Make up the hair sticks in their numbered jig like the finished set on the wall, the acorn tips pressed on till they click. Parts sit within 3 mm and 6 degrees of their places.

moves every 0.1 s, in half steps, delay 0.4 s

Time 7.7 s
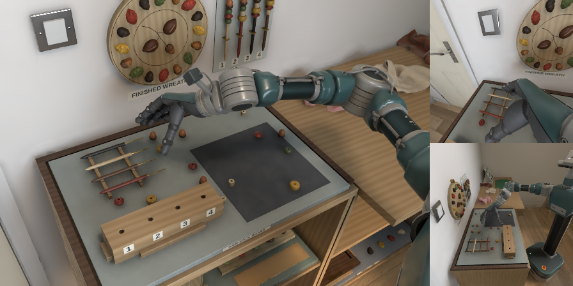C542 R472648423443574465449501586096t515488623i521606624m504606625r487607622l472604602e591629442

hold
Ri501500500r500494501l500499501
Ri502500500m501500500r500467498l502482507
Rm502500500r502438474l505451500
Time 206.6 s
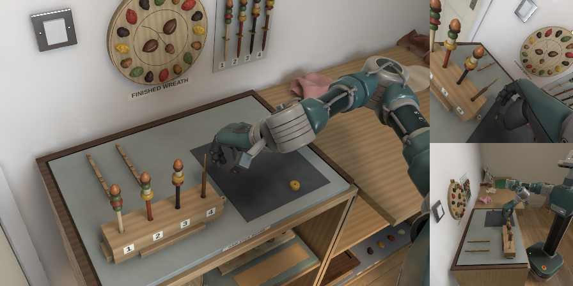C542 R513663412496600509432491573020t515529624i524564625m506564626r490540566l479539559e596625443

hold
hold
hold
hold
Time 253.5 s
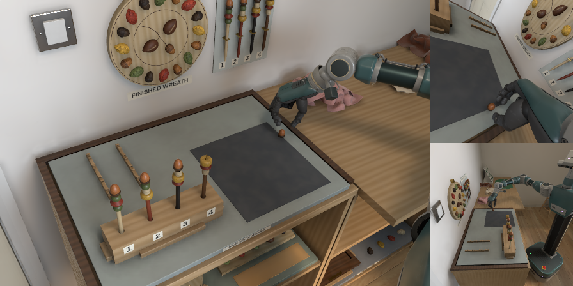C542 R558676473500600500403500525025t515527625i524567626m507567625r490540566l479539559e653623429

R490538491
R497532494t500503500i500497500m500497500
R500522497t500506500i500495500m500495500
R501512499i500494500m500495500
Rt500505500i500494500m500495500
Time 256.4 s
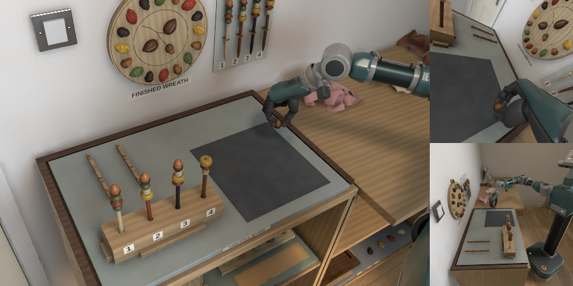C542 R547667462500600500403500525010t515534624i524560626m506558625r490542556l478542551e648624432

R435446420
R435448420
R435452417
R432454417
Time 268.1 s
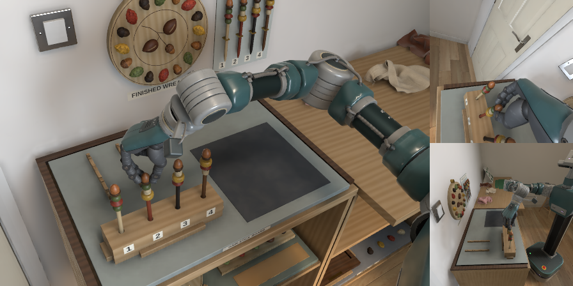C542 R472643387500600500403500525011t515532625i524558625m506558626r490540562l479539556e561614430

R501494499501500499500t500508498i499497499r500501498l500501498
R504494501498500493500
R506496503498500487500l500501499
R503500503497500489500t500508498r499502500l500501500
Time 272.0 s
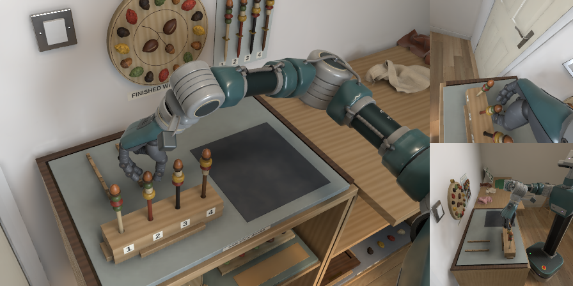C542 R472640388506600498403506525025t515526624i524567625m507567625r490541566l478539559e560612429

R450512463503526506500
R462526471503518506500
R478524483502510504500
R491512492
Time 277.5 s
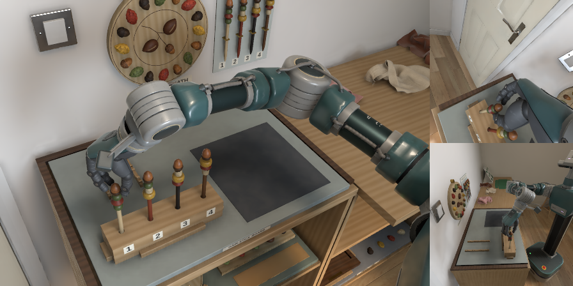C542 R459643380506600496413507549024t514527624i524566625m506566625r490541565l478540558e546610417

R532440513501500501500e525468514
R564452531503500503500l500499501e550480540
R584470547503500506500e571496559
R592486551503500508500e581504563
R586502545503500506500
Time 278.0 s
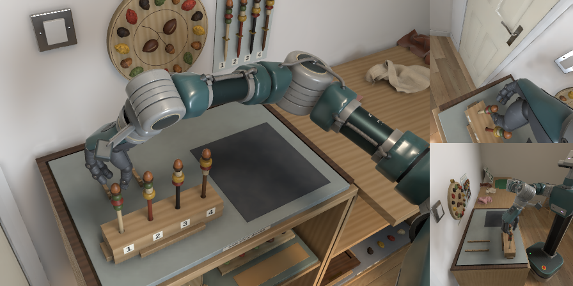C542 R461636381506600497413507549026t515526624i524567625m506567625r490540566l479539559e547606417

R577512537503500503500
R558520528501500501500
R542520519
R523512510
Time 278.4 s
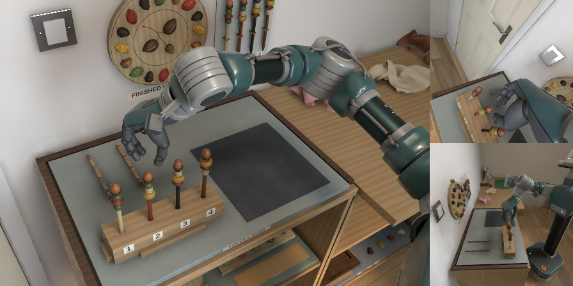C542 R478632392501600499413501549026t515526624i524567625m506567625r490540566l478539560e563606429

hold
hold
hold
R500516497
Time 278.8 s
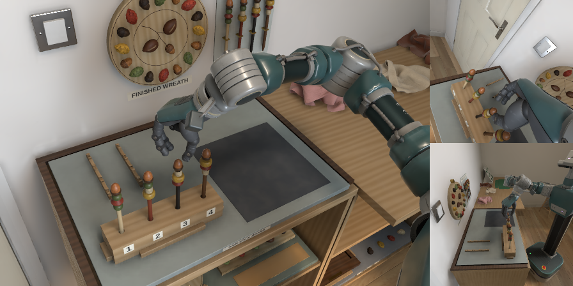C542 R487635397500600500413500549026t515526624i524567625m506567625r490540566l478539560e572609435

R500530497
R500536497
R501526496t500503500i500498500m500498500
R501518496t500505500i500496500m500496500
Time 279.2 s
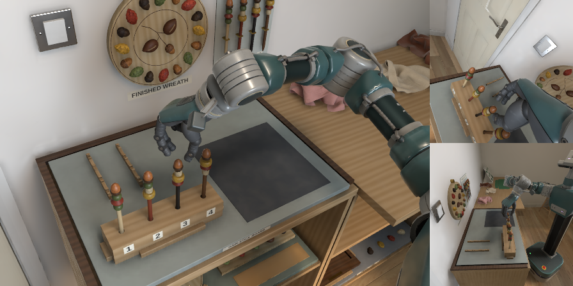C542 R487636397500600500413500549026t515526624i524567625m506567625r490540566l478539560e573610435

R501510496
R500504497t500504500i500496500m500496500
Rt500504500i500496500m500496500
Rt500504500i500496500m500496500
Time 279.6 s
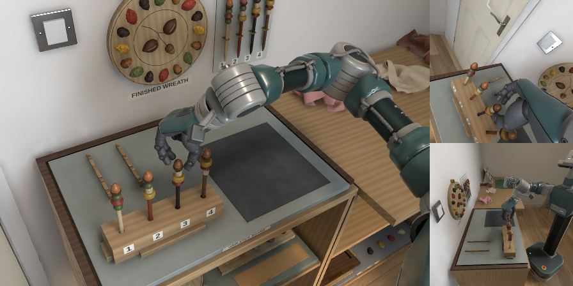C542 R487642396500600500413500549022t515528624i524565625m506566625r490540566l478539560e573613436

Rt499504500i500496500m500496500
Rt500501500i499500500m501500500
Rt500506498i499499499m500499499r500500499l501501499
Rt501510497i499497499m500497498r500500497l501500497
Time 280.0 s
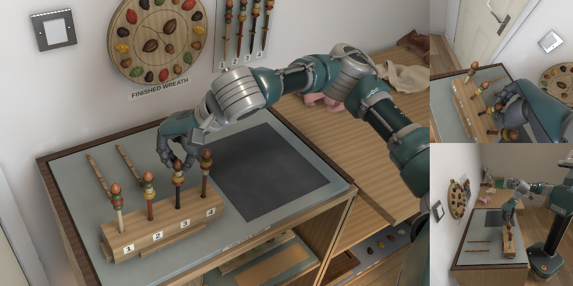C542 R487643397500600500413500549014t516532625i524561625m506561625r490540566l478539560e573613436

Rt501512496i499495498m499495498
Rt501510497r500500497l501500497
Ri499494498m499494498r500500497l501500497
hold
Rm500494498r500500497l500500498
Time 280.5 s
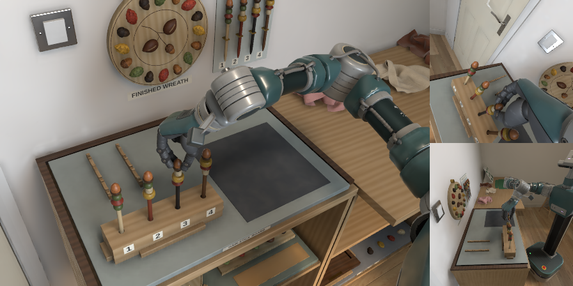C542 R487643397500600500413500549011t515534624i524560625m506561625r490540563l479539557e573613436

Rr500500497l500500498
hold
Rt500510497r500501498l500501498
hold
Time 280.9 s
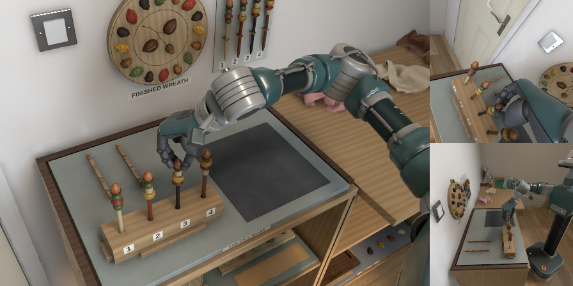C542 R487643396500600500413500549011t515534624i524560625m506560625r491540560l479539554e573613436

hold
Rr499501499l500501499
hold
R500496497t500508498i499497500m500495498r499501499l500501499
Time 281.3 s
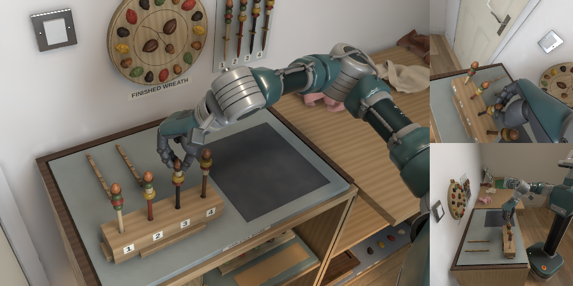C542 R487643396500600500413500549011t515534624i524559625m506560625r491540558l479540552e573613436

R500494497r500501499l500501499
R500494494498500493500t500507498m500496498r500502499
R498496493495500487500i500497499
R497500492495500490500t500506498r500501500l500500501
R500504494i500498499r500500501
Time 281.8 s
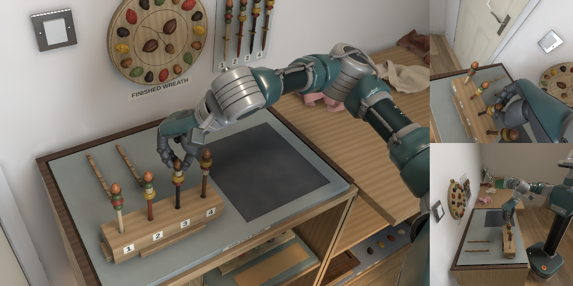C542 R487643397500600500413500549011t515534624i523560625m506560625r490542556l478541551e573613436

hold
R501502499m500497499
hold
hold
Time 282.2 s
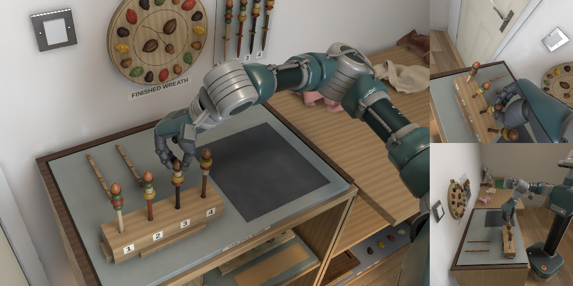C542 R487643396506600497413506549012t515533624i524559625m506560625r490543556l478542551e570612435

Rr500500501l501499501
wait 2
Rt500505499i500499500
Rt500502500m500499500
Rt500499500i500501500m500501500
Rt500499500
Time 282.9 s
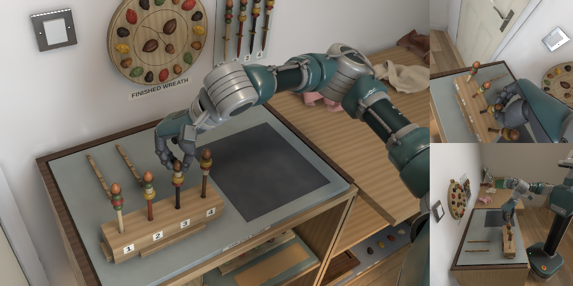C542 R487643396506600497413506549013t515532625i524560625m506561625r490543558l479541553e571612435

Rt500498500i500502500m500503500
Rt500498500i500503500m500503500
Rt500496500i500505500m500505500
Rm500503500r500499501l500500501
Rr500500502l500500503
Rr500497504l500499503
Ri500501500r500498504l500500503
Rr500498504l500500503
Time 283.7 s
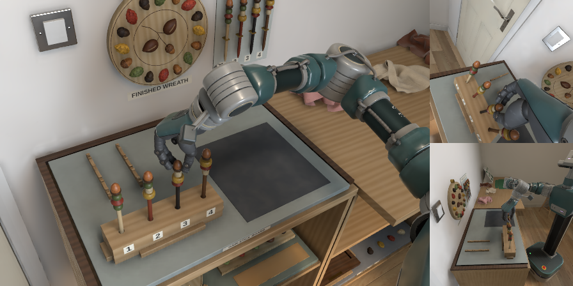C542 R487643396506600497413507549021t515529625i524564625m506565625r490543558l479541553e571613435

Rr500500502l500500502
Rm500501500r500500502l500500502
Rr500500502
R501496496
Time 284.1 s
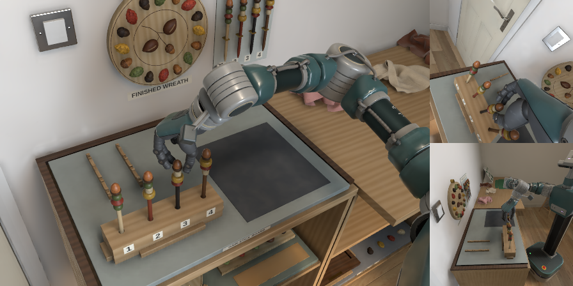C542 R487643396506600497413507549023t515527625i524566625m506566625r490540562l478540556e571613435

R501478496l501499501e501486499
R504456498t500499499i500501500m500501500l501499501e503476497
R520444510501500501500e519476503
R541446521502500504500t500499500e542484514
R557468530503500508500e565496524
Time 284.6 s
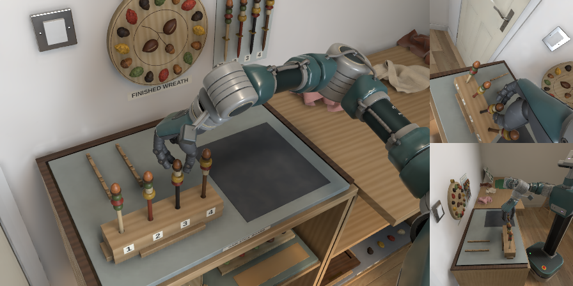C542 R487643396506600497413507549024t515527625i524566625m506567625r490540565l478540558e571612435

R561492534503500508500
R551514527503500506500
R535522518503500503500
R519518506
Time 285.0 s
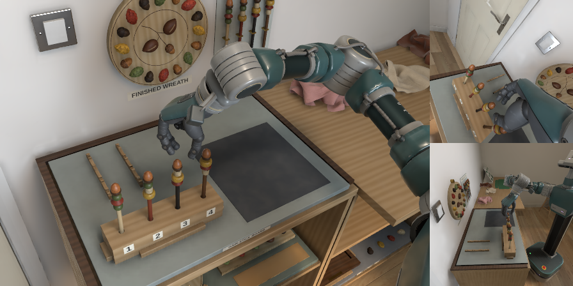C542 R492632399504600498413504549026t515526624i524567625m506568625r490540566l479539559e578608437

hold
hold
hold
R508482485500498500500t500495500i500505500m500505500
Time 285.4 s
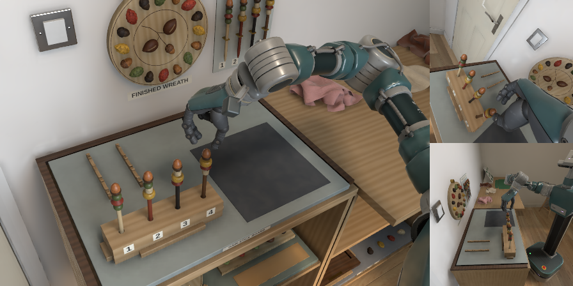C542 R501635405500600500413500549026t515526625i524567625m506568625r490540566l479539559e588611440

R514462472500494500500t500491500i500509500m500509500
R521444459500486500500
R526436453500478500500
R530430446500474500500
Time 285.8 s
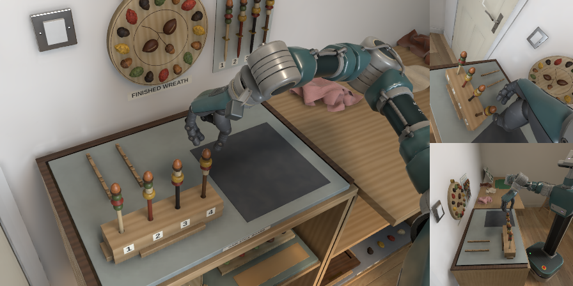C542 R502635404500600500413500549028t515526625i524568625m506568625r490540566l479539559e588611440

R531430445500472500500
R530438446501474499500
R529450450500480500500
R525466455500488500500e500474492
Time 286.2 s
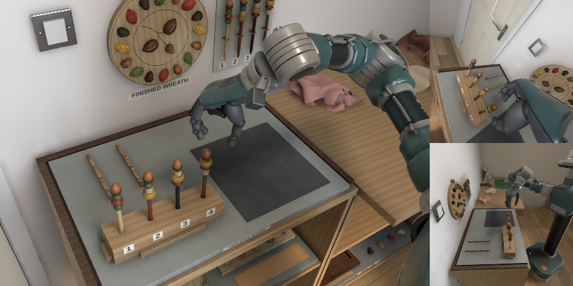C542 R507623396500600500407500537044t515518625i524576625m506576625r490540566l479539559e587605439

R521480462499492499500
R513490477
hold
R500500497
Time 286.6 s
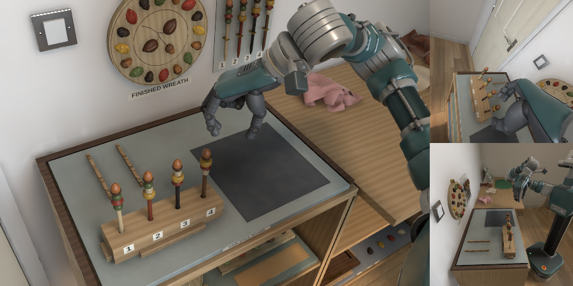C542 R513612386500600500403499523044t515518625i524576625m506576625r490540566l479539559e586600437

hold
hold
hold
hold
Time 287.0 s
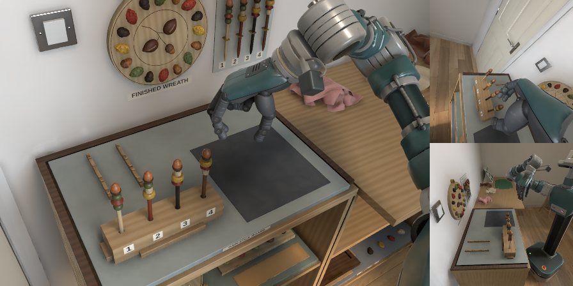C542 R514611383500600500402500521044t515518625i524576625m506576625r490540566l479539559e586598436

hold
hold
hold
hold
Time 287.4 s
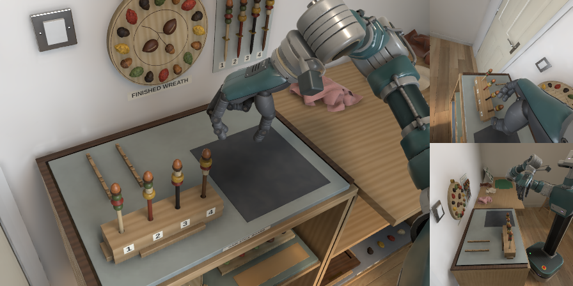C542 R514611383500600500402500521044t515517625i524576625m506576625r490540566l479539559e586598436

hold
hold
hold
hold
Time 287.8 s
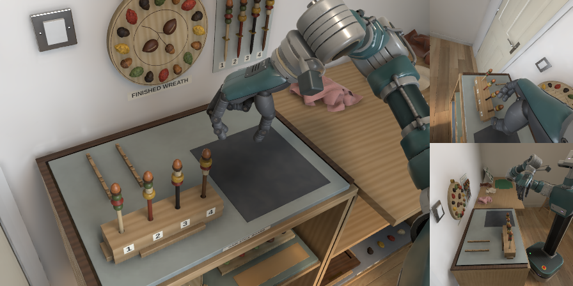C542 R514611383500600500402500521044t515518625i524576625m506576625r490540566l479539559e586598436

done
